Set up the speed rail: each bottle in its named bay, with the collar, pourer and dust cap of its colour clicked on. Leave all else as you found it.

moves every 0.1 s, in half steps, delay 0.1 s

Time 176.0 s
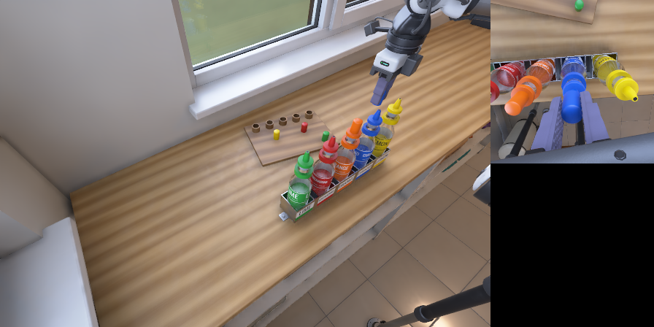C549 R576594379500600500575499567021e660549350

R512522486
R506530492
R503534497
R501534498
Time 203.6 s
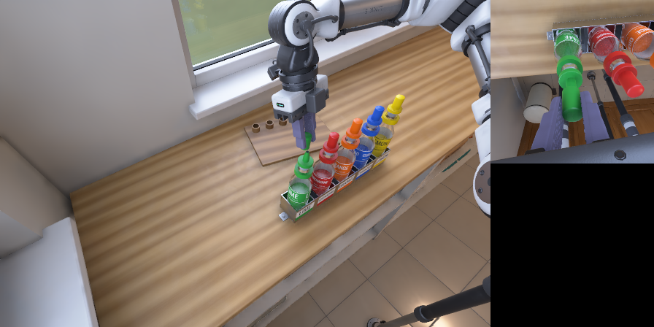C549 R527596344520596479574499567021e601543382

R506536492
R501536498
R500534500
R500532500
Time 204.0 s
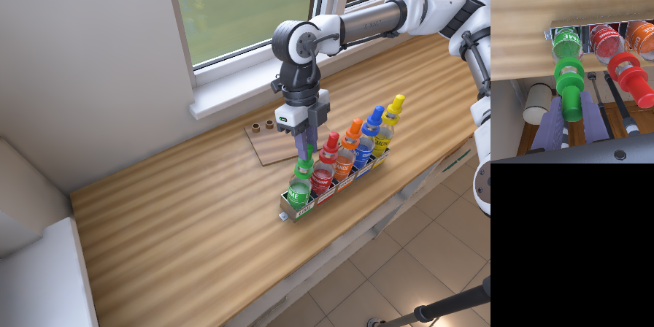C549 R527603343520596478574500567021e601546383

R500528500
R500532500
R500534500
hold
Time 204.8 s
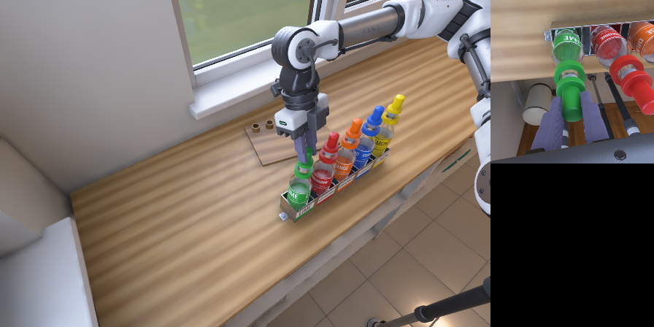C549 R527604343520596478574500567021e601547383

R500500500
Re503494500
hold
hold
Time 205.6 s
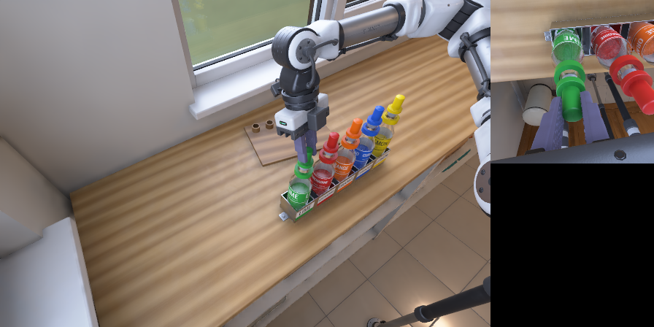C549 R527604343520596479574500567021e601546383

hold
R500506500
hold
hold
hold
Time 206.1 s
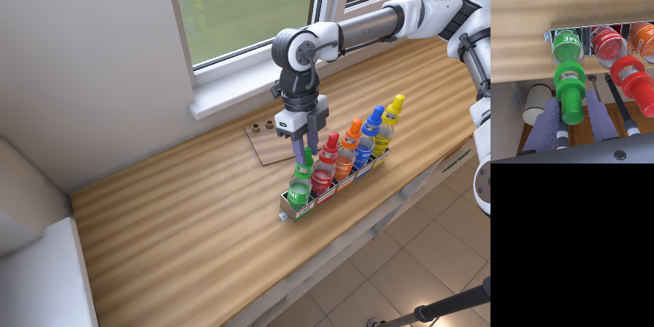C549 R527604343520596479574499567032e601547383

R500498500502500504500
R499492502506500508500
R499484502514500512500
R499476502520500517500
R499474502522500521500
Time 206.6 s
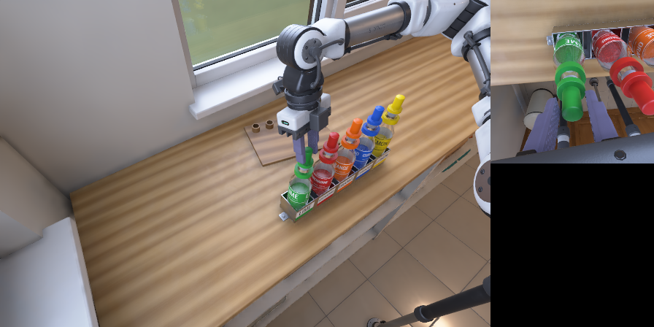C549 R527602344514598485574500567032e604543382

R499474502522500521500
R499480502516500516500
R499488502511500509500
R499494502505500504500
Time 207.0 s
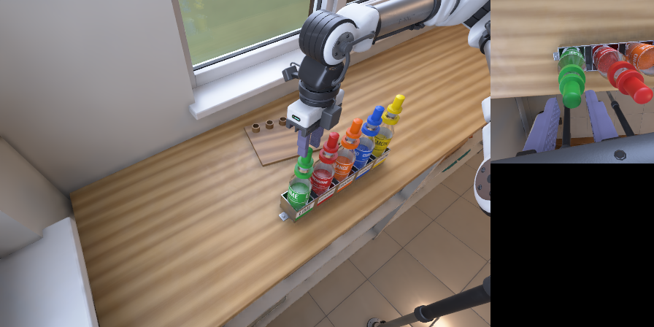C549 R527597344501600498574500567032e609540379

hold
hold
R500500500500500500468
hold
hold
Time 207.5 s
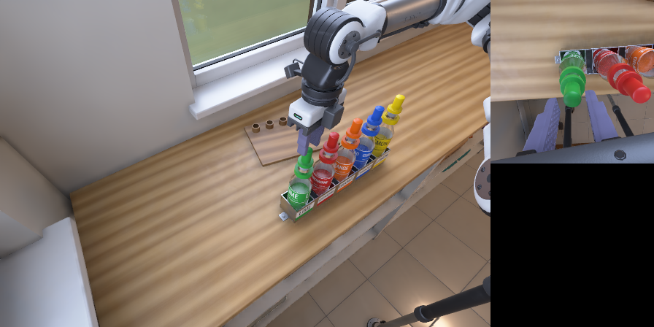C549 R527597344500600500574500567032e609539379

hold
hold
hold
R502502501
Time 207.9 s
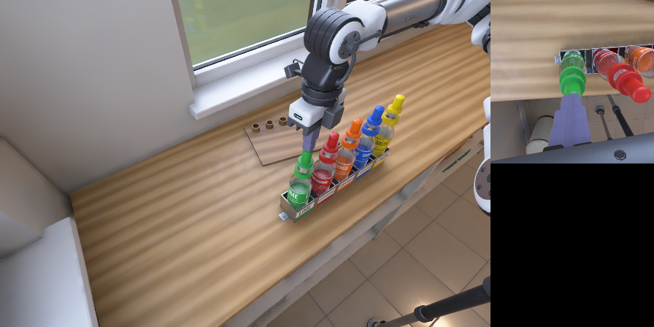C549 R527597344500600500574500567000e609539379

R502508501
R500514500
R498518499
R500526500
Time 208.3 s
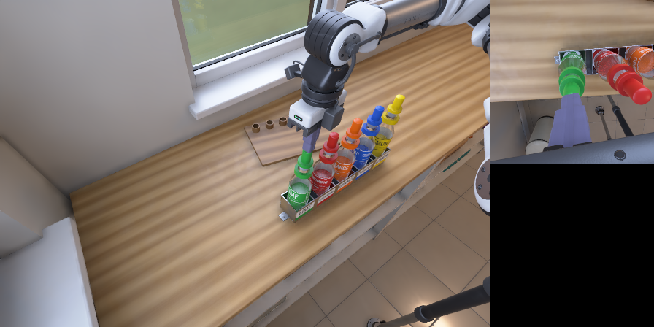C549 R527598344500600500574500567000e609540379

R500534500e500506503
R500540500
hold
hold
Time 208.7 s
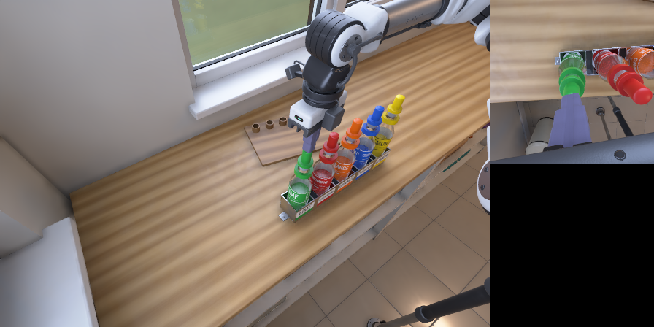C549 R527598344499600501575500567000e609539379

hold
R500542500
hold
hold
R500530500
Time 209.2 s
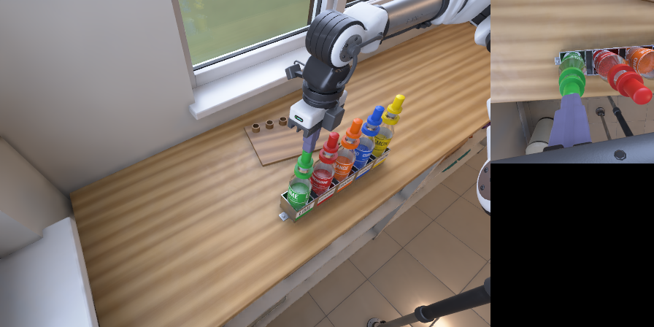C549 R527598344499600501575500567000e609539379

R500514500498500499540
R503488497498500499540
R506458489500500500540
R517436470499500502540e502504501
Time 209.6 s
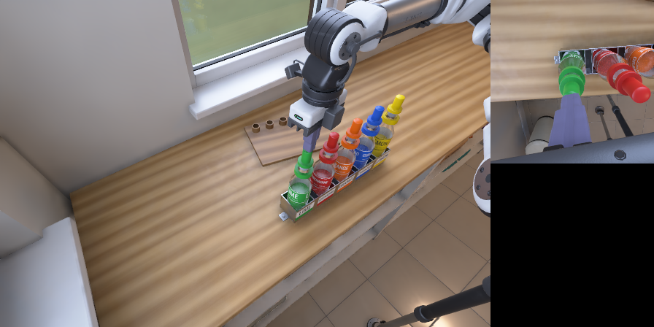C549 R527594343500600500574500567003e610538378

R531434453499500502540e503506503
R538444445498500499540
R536452447500500500540
R529464456500500500534
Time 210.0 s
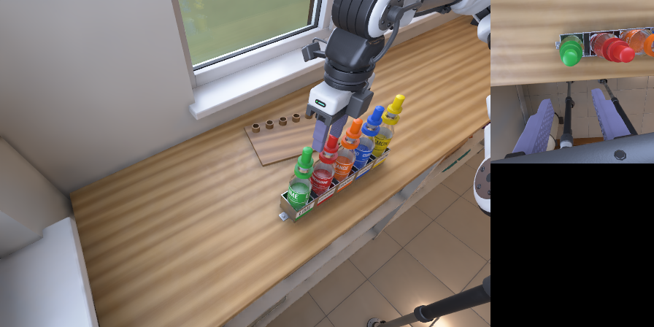C549 R534582333500600500574500567061e612536377

R519478471
R507492488
hold
R500500500
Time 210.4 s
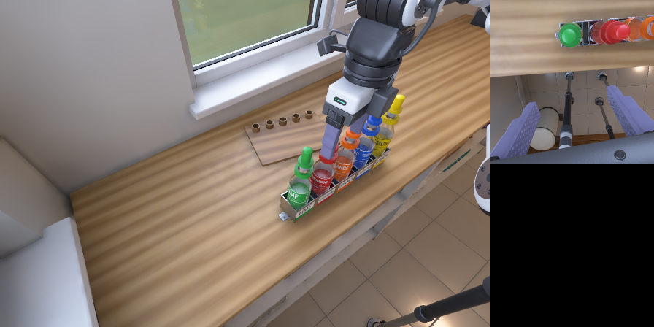C549 R536579330500600500574500567080e612535377

hold
hold
hold
hold
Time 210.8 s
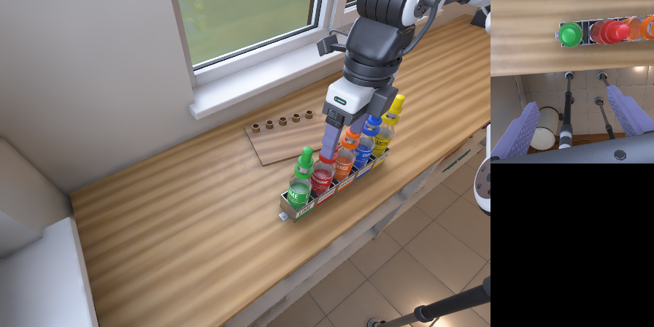C549 R536579329500600500574500567080e612535377

hold
hold
hold
hold
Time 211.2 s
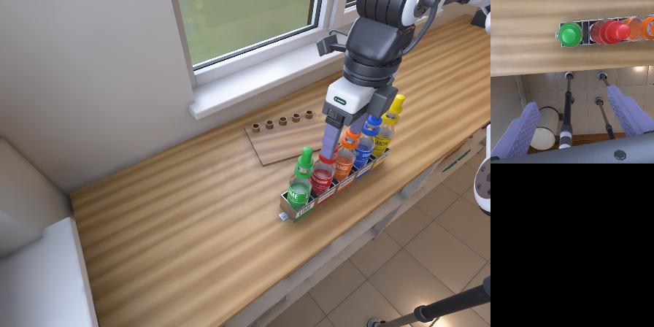C549 R536579329500600500574500567080e612535377

done
